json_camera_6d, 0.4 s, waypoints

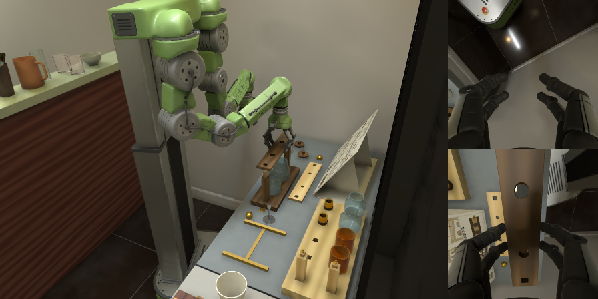R 230 -17 1389, 6 86 51, -88 -20 44, 52, tips 19 -34 146, 18 34 146, -18 34 146, -18 -34 146. L 129 -151 1834, 6 86 51, -52 -41 75, 51, tips 19 34 146, 18 -34 146, -18 -34 146, -18 33 146. Base. Camera 878, -6 -86 -51
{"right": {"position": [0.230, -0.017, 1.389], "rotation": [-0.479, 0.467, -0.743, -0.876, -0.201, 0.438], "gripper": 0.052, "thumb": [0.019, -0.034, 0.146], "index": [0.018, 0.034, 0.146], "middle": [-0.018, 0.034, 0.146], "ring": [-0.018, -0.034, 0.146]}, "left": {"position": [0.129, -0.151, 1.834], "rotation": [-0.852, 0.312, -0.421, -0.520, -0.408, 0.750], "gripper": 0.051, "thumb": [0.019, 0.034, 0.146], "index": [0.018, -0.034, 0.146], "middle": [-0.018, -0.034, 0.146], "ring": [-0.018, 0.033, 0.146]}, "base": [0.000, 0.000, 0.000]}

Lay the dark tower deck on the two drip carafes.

{"right": {"position": [0.231, -0.013, 1.391], "rotation": [-0.486, 0.463, -0.741, -0.872, -0.199, 0.447], "gripper": 0.037, "thumb": [0.019, -0.011, 0.140], "index": [0.018, -0.001, 0.135], "middle": [-0.018, 0.001, 0.135], "ring": [-0.018, -0.001, 0.136]}, "left": {"position": [0.129, -0.151, 1.834], "rotation": [-0.852, 0.313, -0.420, -0.520, -0.408, 0.750], "gripper": 0.051, "thumb": [0.019, 0.033, 0.146], "index": [0.018, -0.033, 0.146], "middle": [-0.018, -0.035, 0.146], "ring": [-0.018, 0.034, 0.146]}, "base": [0.000, 0.000, 0.000]}
